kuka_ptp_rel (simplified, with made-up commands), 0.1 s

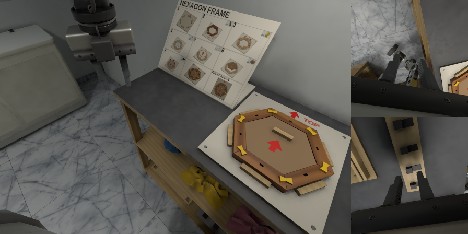R joints 88 105 -98 125 -95 82 -40, 268 -435 73, 0 0 -100, -87 50 0, 30. L joints 111 57 -97 114 -75 95 -93, 390 230 211, 0 0 -100, 50 -87 0, 38. Torso joints 412. Base. Camera 116 19 443, 65 16 -74, 25 -97 0

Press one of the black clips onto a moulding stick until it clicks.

R: PTP_REL {A1 -0.68, A2 -0.33, A3 -0.81, A4 -0.21, A5 -0.68, A6 -1.32, A7 0.22}
